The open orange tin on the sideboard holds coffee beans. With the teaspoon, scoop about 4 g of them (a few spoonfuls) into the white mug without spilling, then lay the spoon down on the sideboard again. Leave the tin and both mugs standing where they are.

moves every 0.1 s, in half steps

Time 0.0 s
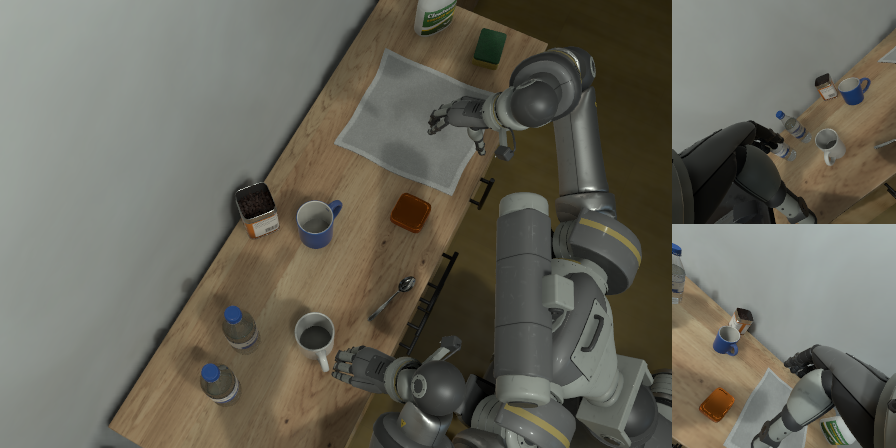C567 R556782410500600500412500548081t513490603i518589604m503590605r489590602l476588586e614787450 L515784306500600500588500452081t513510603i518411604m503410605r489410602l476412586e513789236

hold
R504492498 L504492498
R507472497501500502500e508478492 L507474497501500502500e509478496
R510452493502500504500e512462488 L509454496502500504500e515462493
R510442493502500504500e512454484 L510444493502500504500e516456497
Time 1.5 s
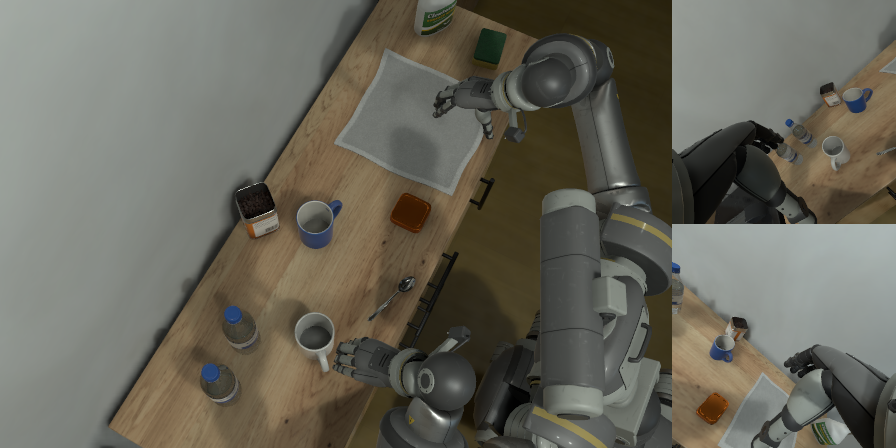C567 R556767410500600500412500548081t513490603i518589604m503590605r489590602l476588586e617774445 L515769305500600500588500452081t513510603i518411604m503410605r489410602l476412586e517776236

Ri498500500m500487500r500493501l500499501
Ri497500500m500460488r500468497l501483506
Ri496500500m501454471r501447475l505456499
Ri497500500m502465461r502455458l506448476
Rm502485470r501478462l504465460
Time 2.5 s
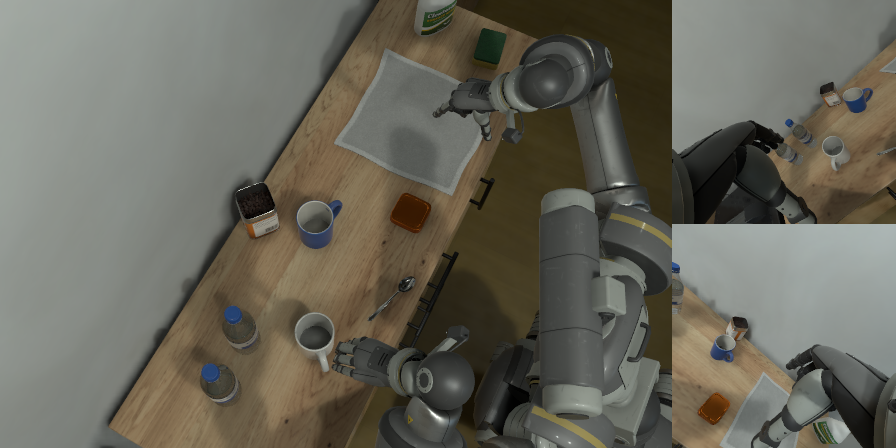C567 R556768409500600498413501549059t513491604i513587604m505537563r492534557l482533551e617774445 L515769306500600500588500452081t513510603i518411604m503410605r489410602l476412586e517776236

R484530463485516500500t500509499i499491498l500500499e507484497
R477544444478524501500t500510494i500490493e498482495
R473556431474530501500t500510489i500490489e489476490
R474566426469534499500t500510488i500491489e476488491
R477568425466540498500t500510492i500491493e464498492
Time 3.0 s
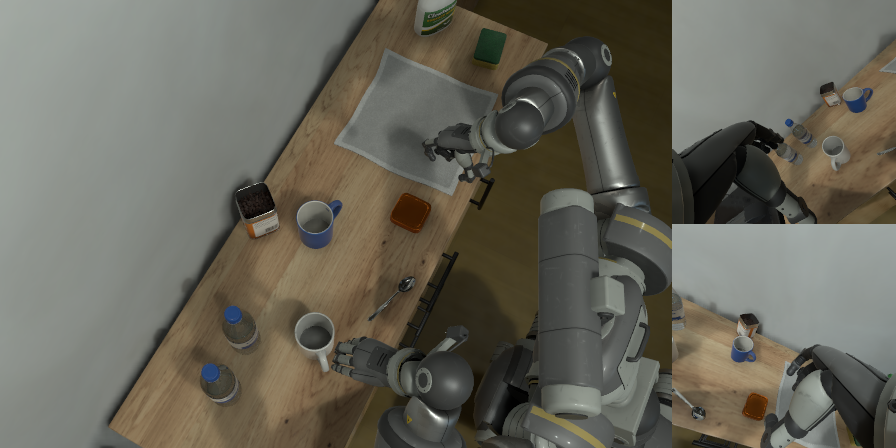C567 R549782392498597476428515568033t513508593i513570593m505537562r491534555l482533550e615770443 L515769306500600500588500452081t513510603i518411604m503410605r489410602l476412586e517777236

R482570425465544496500t501511496i501491497
R484572424464550492500t501510498i501490499 L500500500
R486574425462558488500t501505499i501495500
R490570432461566487500i501495500
R490566439462570484500e451510483
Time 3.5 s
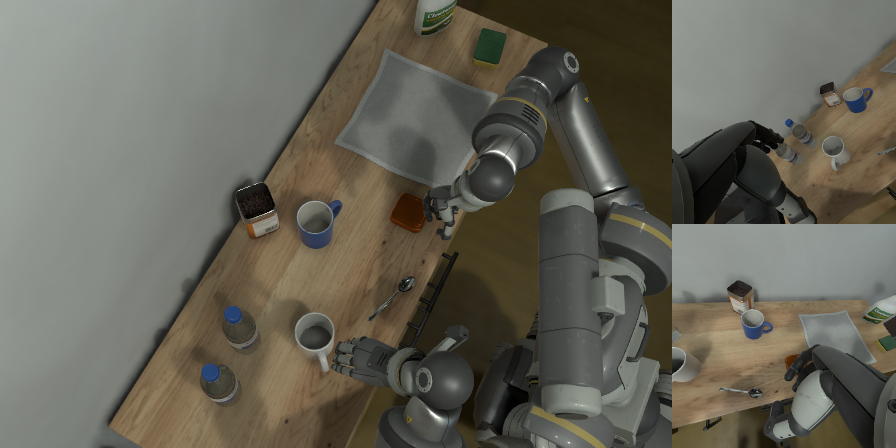C567 R545801372486585449472546584017t514518590i514559591m505537562r491534555l482533550e600772439 L515769306500600500588500452081t513510603i518411604m503410605r489410602l476412586e517777236

R488562448467574480500e451506478
R485554456471576478500t500503500i500499500e453508479
R482550464475576478500e458508479
R480546470479576477500t499500500i500498500
R478542475481576478500t500504499i501494498m500500498r500500499l501500499
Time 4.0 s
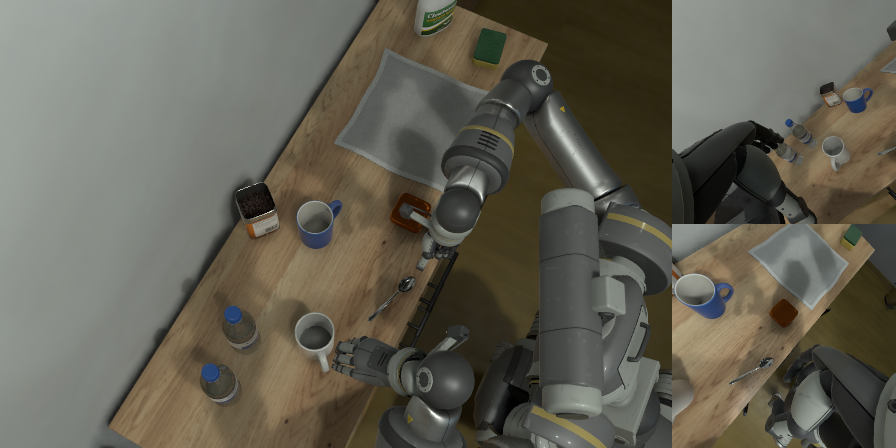C567 R541814362467577446533564570014t514520590i515557591m505537562r491534555l482533550e588774434 L515769306500600500588500452081t513510603i518411604m503410605r489410602l476412586e517776236

R476540480485578476500t500501500i499500500m500499500r500501500l501500500
R475540483489578474500r500501500
R476540485490578474500i499503501m500500501
R475538487494578472500
R474538490496576471500
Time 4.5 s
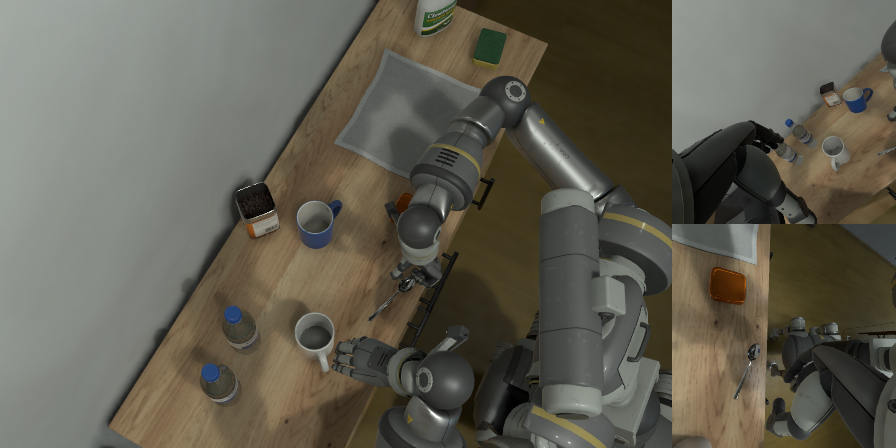C567 R533826357454584471585552514013t514521590i514557591m505536562r492534555l483533550e579778428 L515769306500600500588500452081t513510603i518411604m503410605r489410602l476412586e517776236

R472538491498576470500r500499500
R472538491502576471500
R474538492504576470500
R476538491506576469500
R476542491506574469500
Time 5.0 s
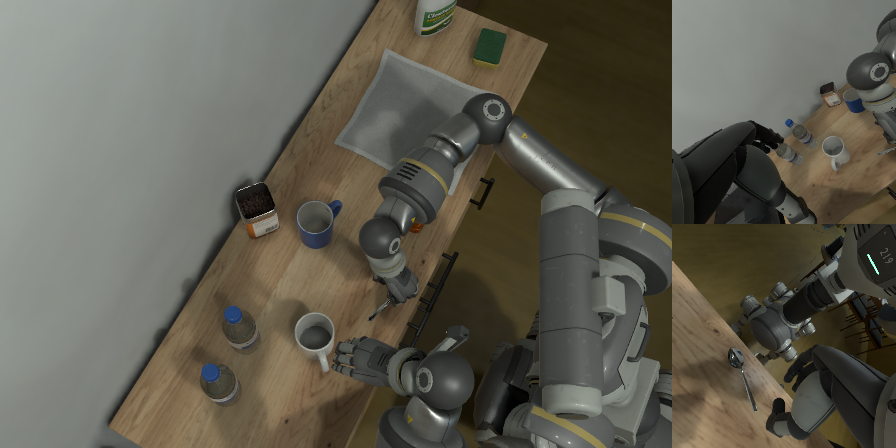C567 R527835356467595499586529458013t514521590i514557591m505537562r492533556l482533550e571783421 L515769306500600500588500452081t513510603i518411604m503410605r489410602l476412586e517776236

R476552491508572468500
R482568495506556473500
R490584498502532486500
R497582499500512496500
R500564500e494526496
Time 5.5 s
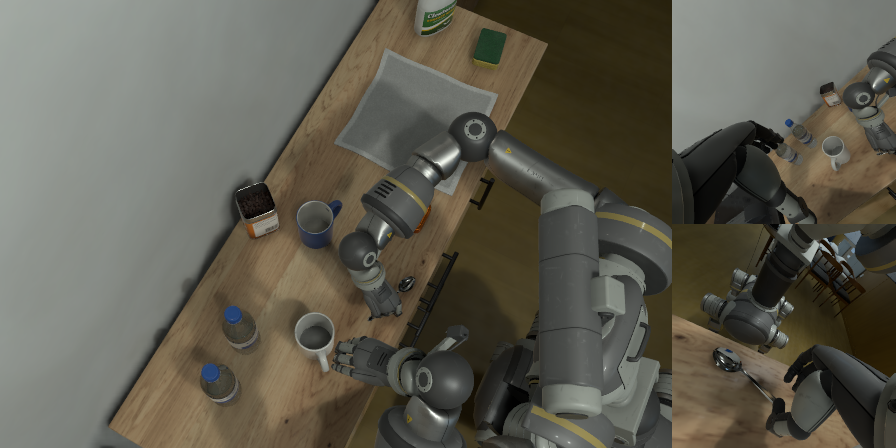C567 R524856355489599512566517427013t514521590i514557591m505537562r492533556l482533550e566793418 L515769306500600500588500452081t513510603i518411604m503410605r489410602l476412586e517777236

R500538500501500502500
hold
R500502500500500500500
R500500500
hold
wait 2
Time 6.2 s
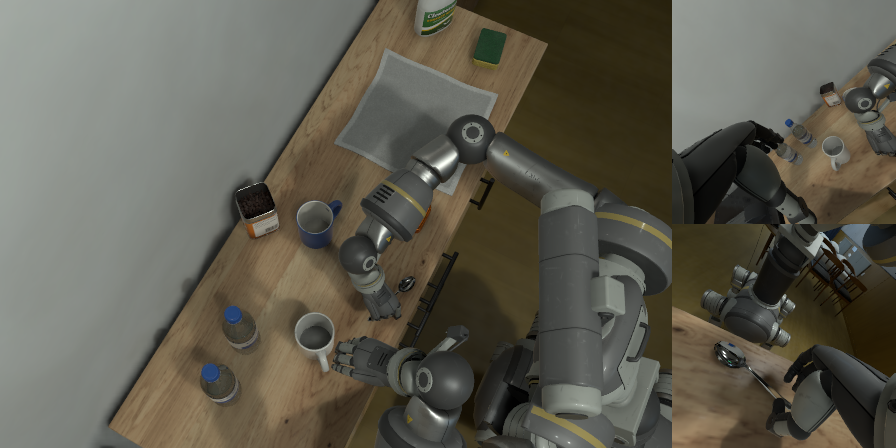C567 R524859355489599513566517426013t514521590i514557591m505537562r492533556l482533550e565794417 L515769306500600500588500452081t513510603i518411604m503410605r489410602l476412586e517777236

R499504498
R498508496500498500500
R500512496
R501512497
R499512498
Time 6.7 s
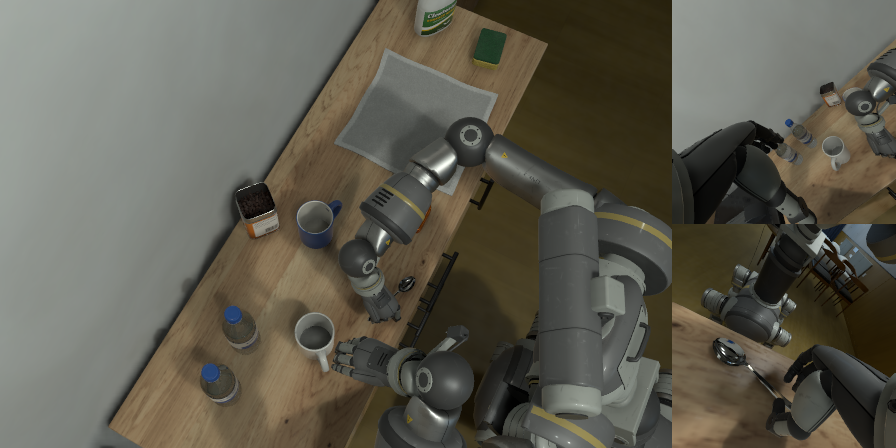C567 R524862354488599513566517427013t514521590i514557591m505537562r492533556l482533550e565795416 L515769306500600500588500452081t513510603i518411604m503410605r489410602l476412586e517777236

R498510496500498500500
R498510496
R499512498
R499512498
R499510498
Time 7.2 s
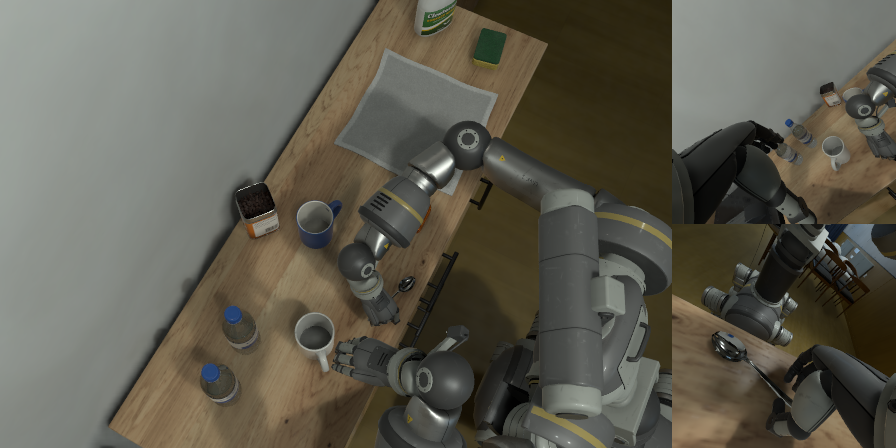C567 R524865354488599513567517428013t514521590i514557591m505537562r492533556l482533550e564797415 L515769306500600500588500452081t513510603i518411604m503410605r489410602l476412586e517777236

R500510500
R500510500
R500510500
R500510500
R500510500
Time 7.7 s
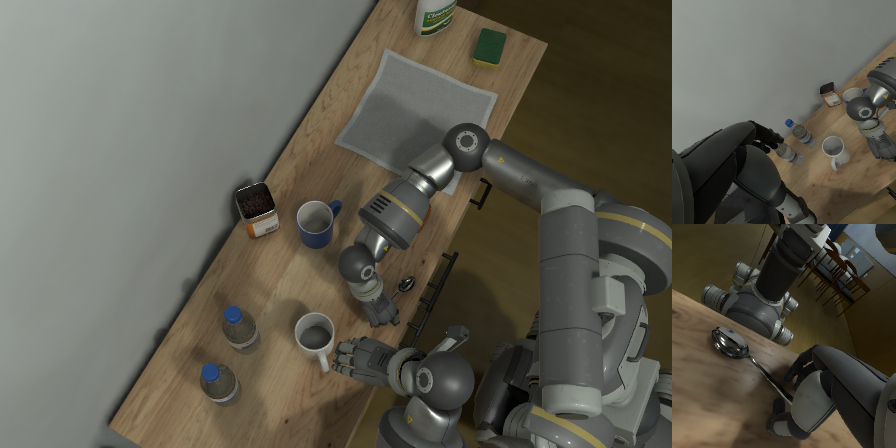C567 R524867354488599512567517428013t514521590i514556591m505537562r492533556l482533550e564799415 L515769306500600500588500452081t513510603i518411604m503410605r489410602l476412586e517777236

R500512500
R498500501
R499498503i499502502
Ri499502502
hold
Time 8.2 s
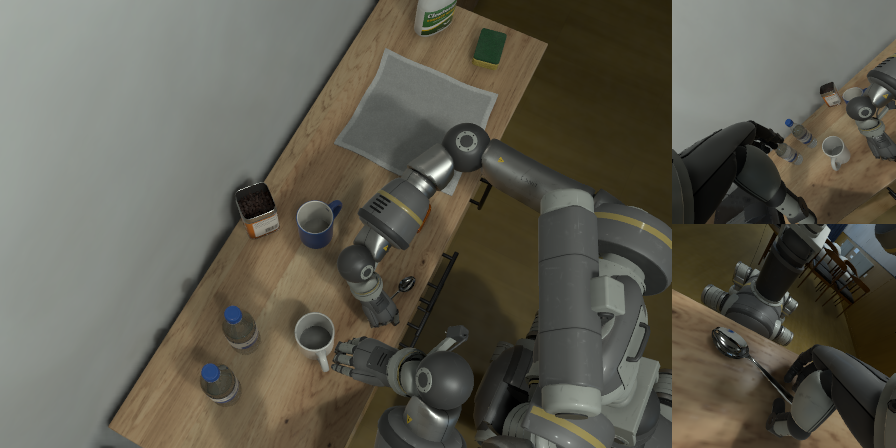C567 R524867354488599512567517428013t514521590i514557591m505537562r492533556l482533550e564799415 L515769306500600500588500452081t513510603i518411604m503410605r489410602l476412586e517777236

Ri499502502
hold
Rt500503500i500498500
R498504501t501505500i501495500
hold
R499504503i500495500
R499504503t500502500i500495500
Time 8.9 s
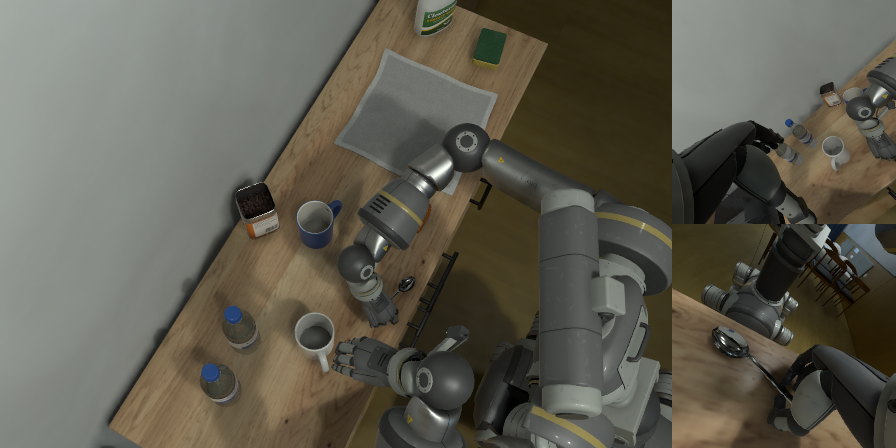C567 R523867354488599512567517428006t515526590i515552591m505537562r492533556l482533550e564799415 L515769306500600500588500452081t513510603i518411604m503410605r489410602l476412586e517777236

hold
R498504501t500502500i501496501
Rt500503500i501496501
R500504500501500502500t500503500i501496501
R500502500503500503500t500504500i500496500
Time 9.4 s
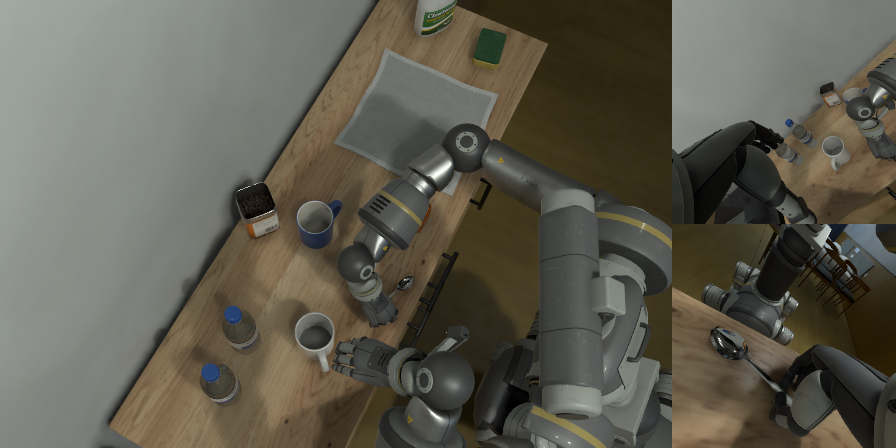C567 R523867354488598513567517428000t515529591i516545591m505537562r492533556l482533550e564799415 L515769306500600500588500452081t513510603i518411604m503410605r489410602l476412586e517777236

R501502502503500503500t500503498i500498499
R500500500503500503500t501507496i501495496m500500498r500500498l500500498
R500498500503500503500t502512493i502491494m500500497
R500496500r500500497
Rt501512494i501492497m500500497l501500498
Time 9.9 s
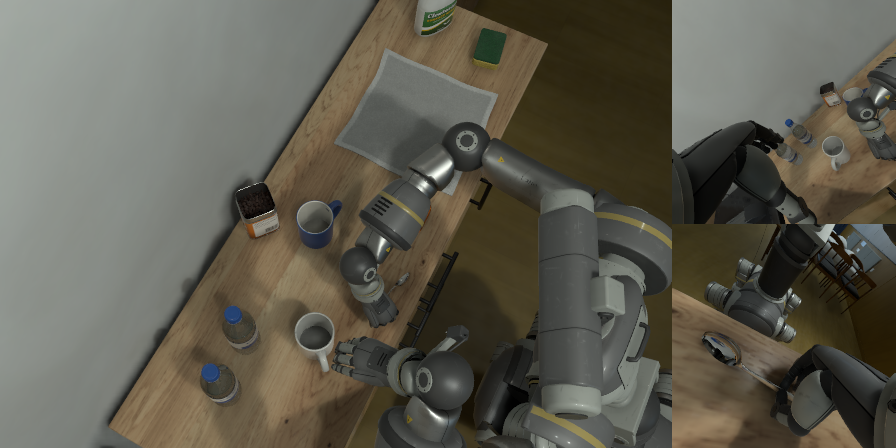C567 R523867354486598516566521428000t515531590i516542590m505537560r492533553l482533548e563797415 L515769306500600500588500452081t513510603i518411604m503410605r489410602l476412586e517777236

R500498500497500497500m500500497r500500498
R498498501492500492500i502491495r500500498l501500498
R499500503489500490500t502511494i502490493m500500497r500500498l500500498
R499502503486500489500r500500498l500500498
R499502503486500489500
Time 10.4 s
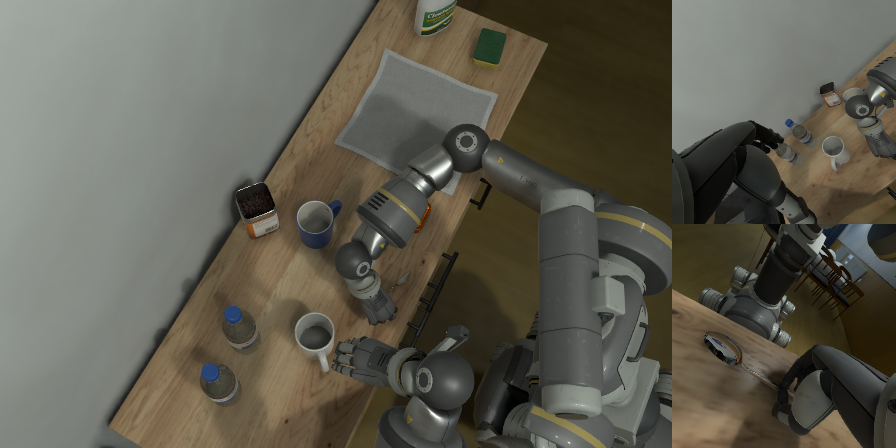C567 R523866354492599508567511427000t514532590i516542591m505537556r492533550l482533545e564800415 L515769306500600500588500452081t513510603i518411604m503410605r489410602l476412586e517777236

R496504502485500487500m500500498r500501498l500501498
R496504502485500487500
R498504501489500490500
Rm500501499r500501499l500501499
hold
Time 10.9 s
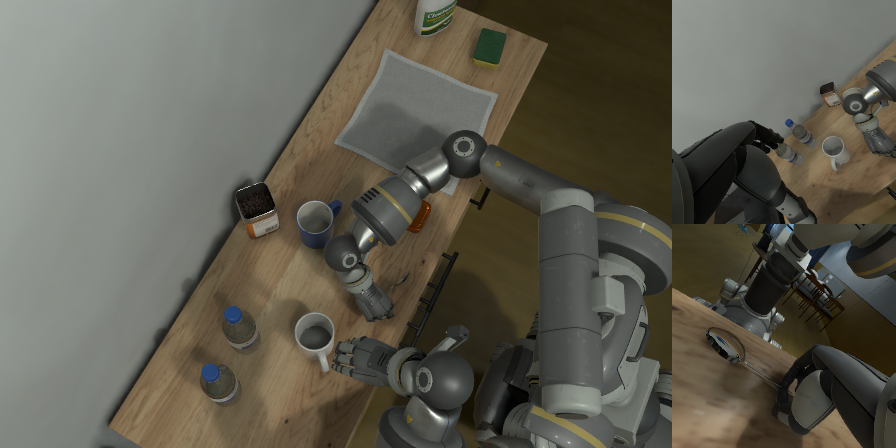C567 R523867354502600498568497427000t514532590i516542591m506537554r492534548l482534543e564805415 L515769306500600500588500452081t513510603i518411604m503410605r489410602l476412586e517777236

R500502500500500500500
hold
Rr499501499
hold
R500498500
R500490500
R500478500
R500466500
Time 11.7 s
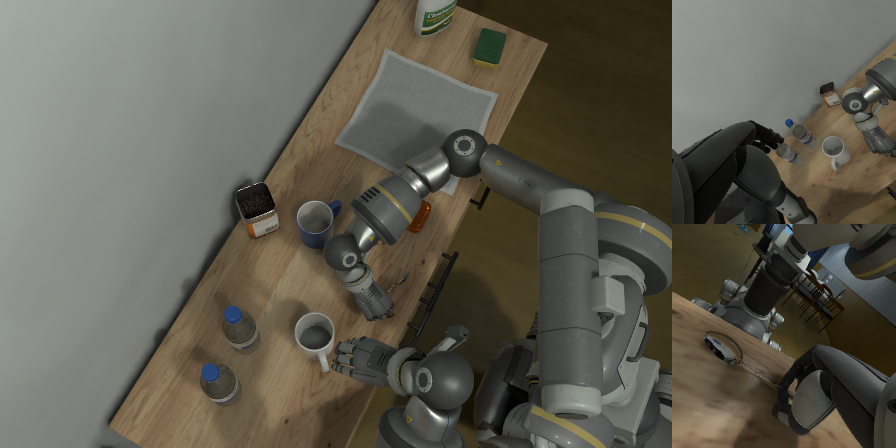C567 R523865354502600498568497427000t514533589i516542591m506538553r491535547l482535543e564804415 L515769306500600500588500452081t513510603i518411604m503410605r489410602l476412586e517777236

R502462499
R500464500
R500474500
R500488500
R500496500
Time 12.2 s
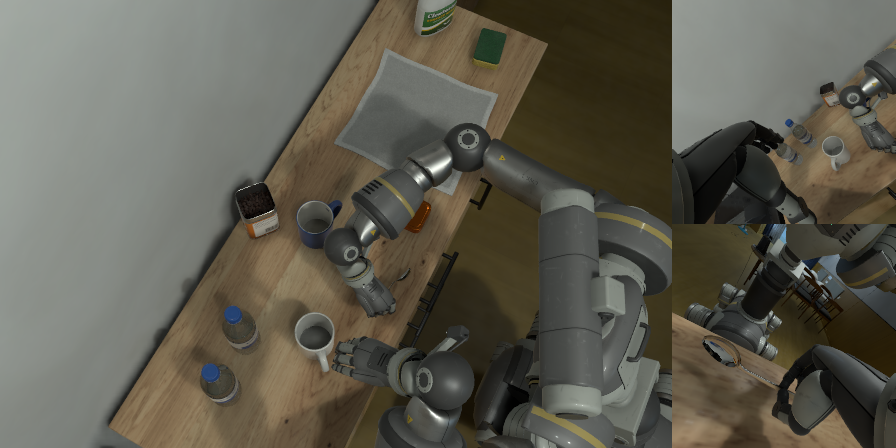C567 R523858354502600498568497427000t514533589i516542591m506538553r491535547l482535543e564800416 L515769306500600500588500452081t513510603i518411604m503410605r489410602l476412586e517777236

hold
hold
R498482501502500504500
R498462501503502507500
R498434501508502514500
R496414502511502519500
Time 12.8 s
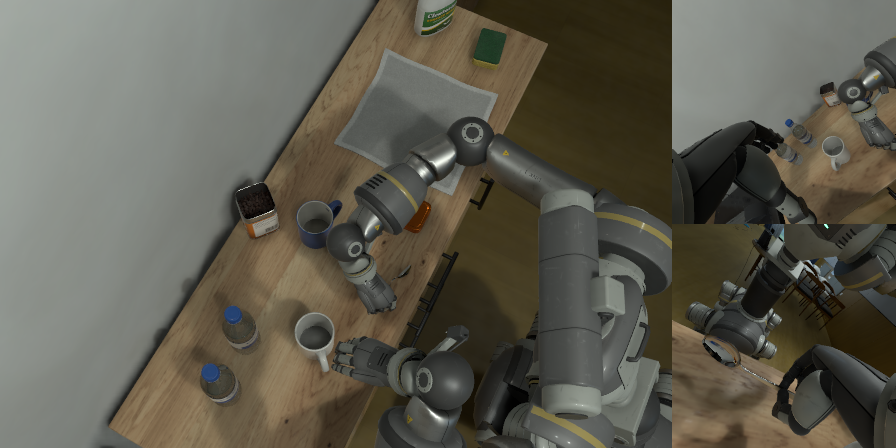C567 R523850354496600501567503426000t514533589i516542591m506538553r491535547l482535543e565795418 L515769306500600500588500452081t513510603i518411604m503410605r489410602l476412586e517777236

R491402504512504523500
R484402507511506526500e517422503
R469416514513504529500
R455434518515504533500
R441460524515504533500
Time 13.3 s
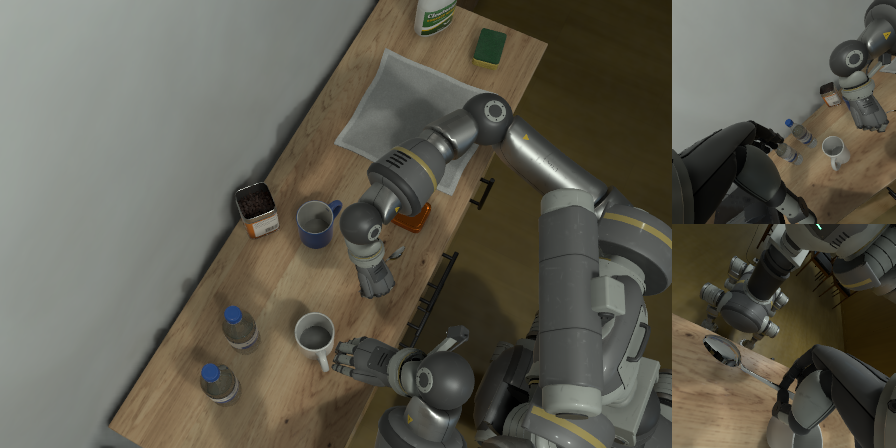C567 R517828357474596512561526425000t514533589i516542591m506538553r491535547l482535543e569776418 L515769306500600500588500452081t513510603i518411604m503410605r489410602l476412586e517777236

R432478528515504533500t503510495r500501500
R425488533514502536500
R423488534512502536500
R421488535512502536500
R417488535512502536500
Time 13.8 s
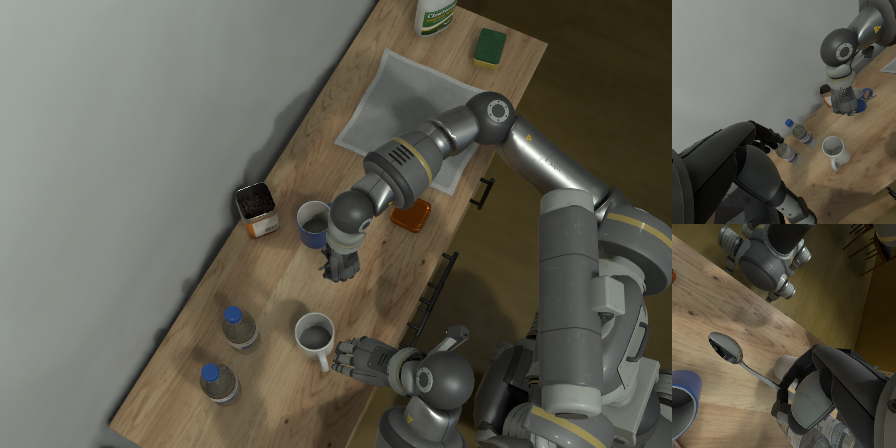C567 R497822365446581524546552428000t515533589i516542591m506538553r491536547l482535543e569773416 L515769306500600500588500452081t513510603i518411604m503410605r489410602l476412586e517777236

R415488536509500535500
R416490537509500535500
R416490537507500536500
R416488537507500534500
R416488537505500535500e488514488
